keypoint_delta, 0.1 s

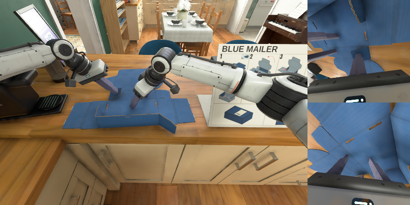R -66 408 424, -37 89 27, -59 0 -81, 84. L -186 388 469, 40 87 28, -91 40 6, 0. Base. Head 0 45. Camera 426, 0 71 71, 100 0 0

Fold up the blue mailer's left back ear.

R499499503510506498505505490 L466486498500501499500501500 B500500500
